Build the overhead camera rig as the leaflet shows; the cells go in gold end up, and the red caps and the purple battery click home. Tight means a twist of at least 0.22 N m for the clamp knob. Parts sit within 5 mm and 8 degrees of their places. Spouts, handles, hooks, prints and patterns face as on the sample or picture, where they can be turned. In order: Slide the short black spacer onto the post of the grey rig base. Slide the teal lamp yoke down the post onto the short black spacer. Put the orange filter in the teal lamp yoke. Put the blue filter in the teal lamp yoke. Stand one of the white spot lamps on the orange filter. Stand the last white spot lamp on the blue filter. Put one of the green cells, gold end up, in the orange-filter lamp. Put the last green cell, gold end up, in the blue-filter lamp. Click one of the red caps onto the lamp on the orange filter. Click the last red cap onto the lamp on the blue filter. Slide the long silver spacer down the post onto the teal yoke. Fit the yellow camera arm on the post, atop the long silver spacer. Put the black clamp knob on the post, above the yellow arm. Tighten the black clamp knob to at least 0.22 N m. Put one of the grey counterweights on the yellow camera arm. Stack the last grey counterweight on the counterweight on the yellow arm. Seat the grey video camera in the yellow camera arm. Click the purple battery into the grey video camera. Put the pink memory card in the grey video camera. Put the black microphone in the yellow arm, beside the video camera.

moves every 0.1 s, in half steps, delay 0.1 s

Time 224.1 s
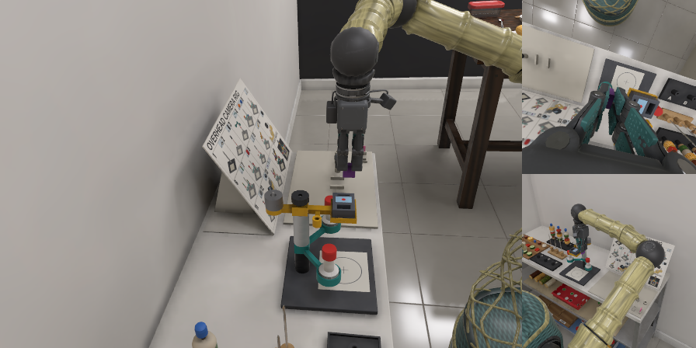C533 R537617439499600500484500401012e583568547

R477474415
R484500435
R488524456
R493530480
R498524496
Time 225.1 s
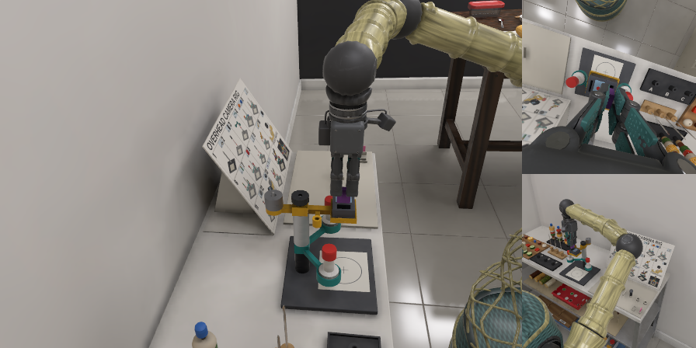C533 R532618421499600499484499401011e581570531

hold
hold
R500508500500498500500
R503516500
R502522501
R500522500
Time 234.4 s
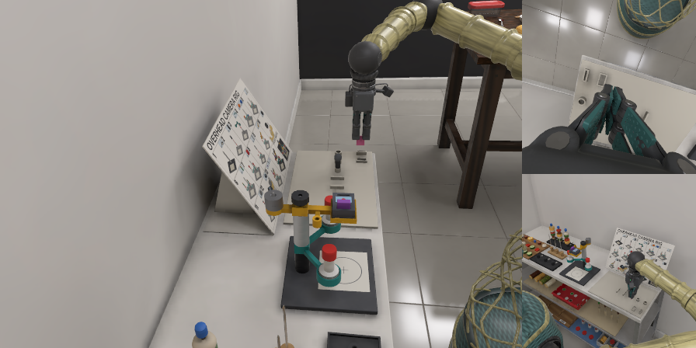C533 R562652530500600500483500401003e627593628

R471462395e425468430
R471460395e429468428
R473462397
R472462398
R472462398
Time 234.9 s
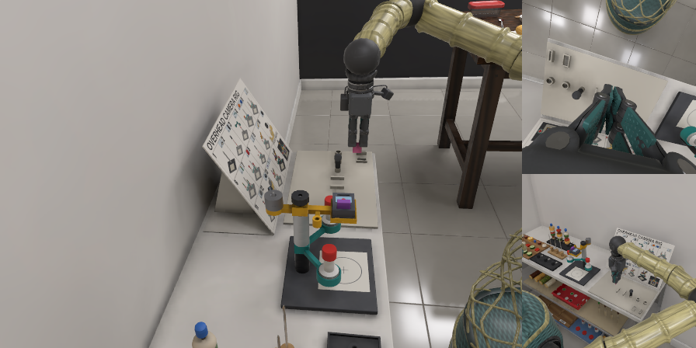C533 R554642503500600500484500401003e607584607

R472460398
R472460398
R473462397499498502500e451480413
R471462395
R470462397
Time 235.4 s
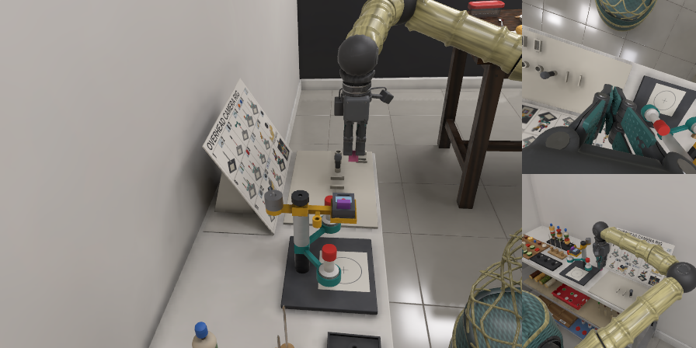C533 R546631475500600499485499401003e593577583

R472460398
R473462397
R472462398
R472462398
R474464402
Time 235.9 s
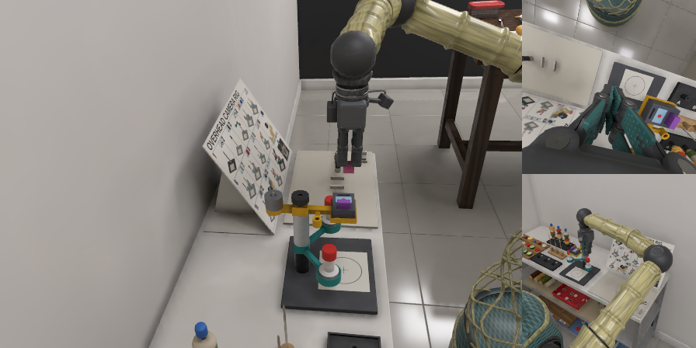C533 R538621448500600499485499401003e584570555

R479474419
R483488440499500504500
R490504467
R497514488
hold
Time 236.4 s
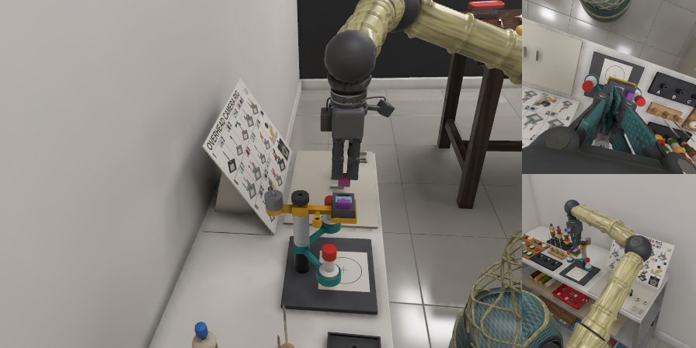C533 R533617431498600499485499401003e582569541

R500504500
hold
hold
hold
R500510500
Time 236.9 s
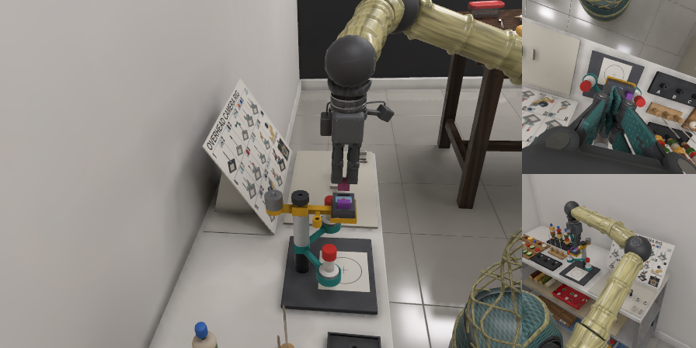C533 R533618431498600499485499401003e582570541

R500522500
R497530500
R499528502
R500528500
R498522499
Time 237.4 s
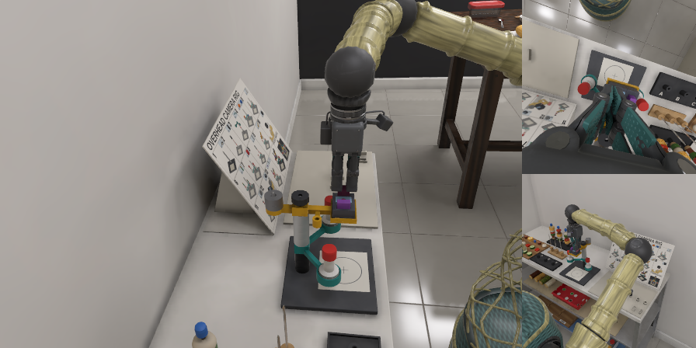C533 R533624431498600499485499401002e581572542

hold
hold
hold
R500500500
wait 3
R500500500500500500510
R500500500500500500508
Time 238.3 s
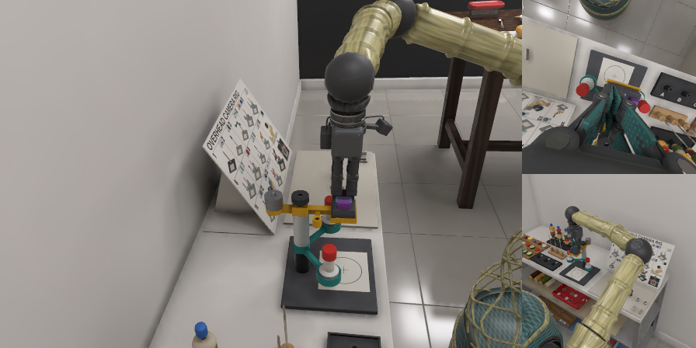C533 R533626431498600499485499401004e581573542

hold
hold
hold
hold
R500486500
R499472502501500498522
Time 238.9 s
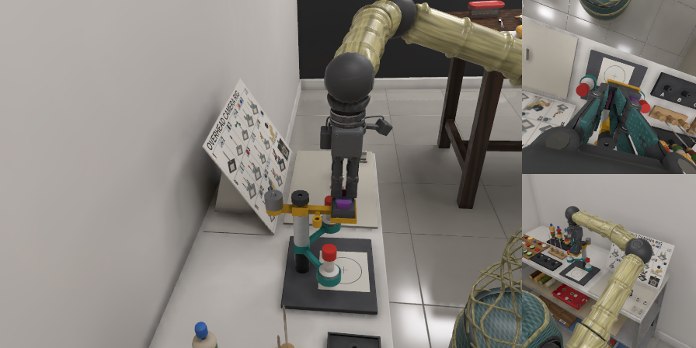C533 R533625431498600499485499401014e581572542

R500458513
R503458530
R508480559
R511510581500498500500
R510532596
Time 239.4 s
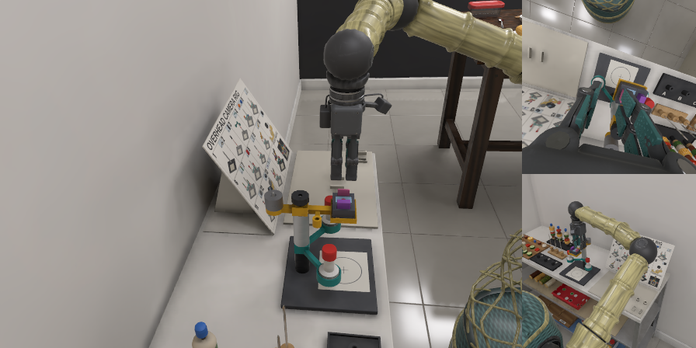C533 R534619443498600499486499401036e584570552

R511538601
R514538601
R514540601
R511542601500498497500
R511540601
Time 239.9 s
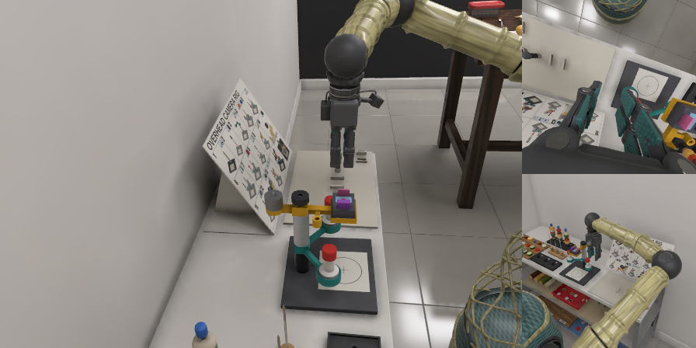C533 R538630470499600499486499401036e591576578

R513538602
R514538601
R514540601e541534581
R511540601501498498500
R511540601
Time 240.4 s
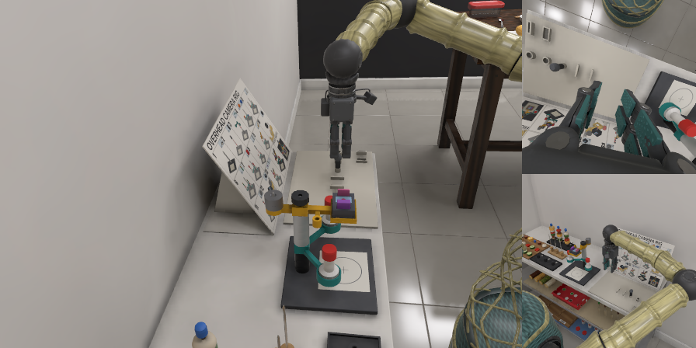C533 R541641497499600499487499401036e602584601

R514538601
R514538601
R511538598500498500500e555534567
R510540586e549536557
R509540567
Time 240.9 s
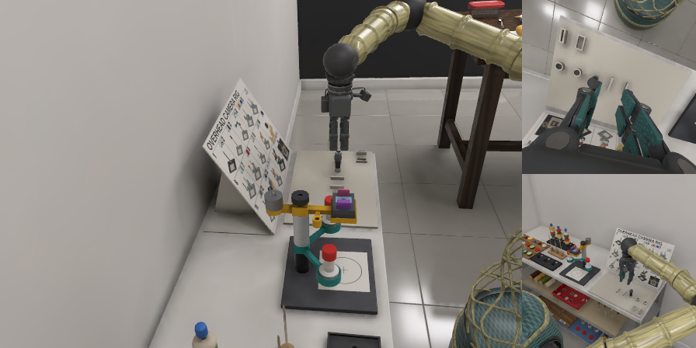C533 R544651524499600498489498401036e617593620

R505532536
R500522513
R500510500
hold
hold
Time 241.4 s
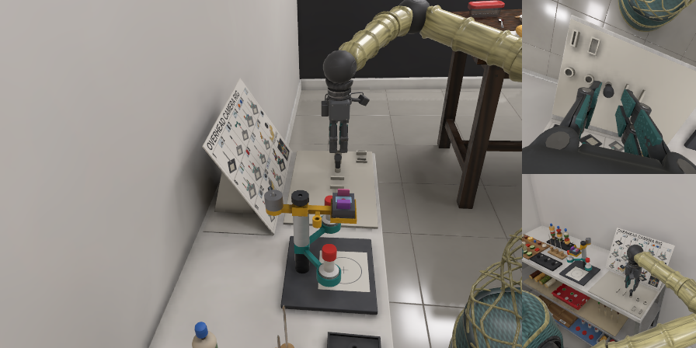C533 R545657529499600499489499401036e620595623

hold
hold
R500514500
R499530502501500498500
R499544502
R500548500
